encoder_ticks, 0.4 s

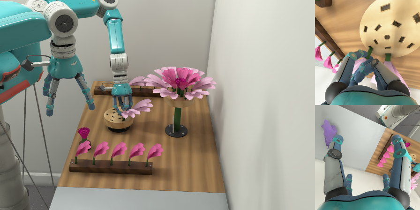R joints 106 44 -77 74 -71 100 143, 512 -152 447, 0 0 -100, 0 100 0, 126, tips 0 -73 123, 72 0 123, 0 72 123, -72 0 123. L joints 57 81 -91 116 69 -33 20, 397 333 98, 26 -28 -92, -76 53 -38, 0, tips 0 -23 80, 10 0 123, 0 6 96, -8 0 122. Torso joints 548. Base. Camera 1065 -817 946, -35 78 -52, 90 43 4
3249,2551,1177,2885,1243,3182,3676,126,0,-73,123,72,0,123,0,72,123,-72,0,123,2699,2965,1010,3366,2834,1672,2271,0,0,-23,80,10,0,123,0,6,96,-8,0,122,548,0,0,2048

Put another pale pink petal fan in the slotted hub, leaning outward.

3249,2551,1177,2884,1243,3182,3676,126,0,-73,123,72,0,123,0,72,123,-72,0,123,2690,2954,1009,3355,2822,1678,2276,0,0,-24,85,-1,0,118,0,13,84,3,0,116,548,0,0,2048
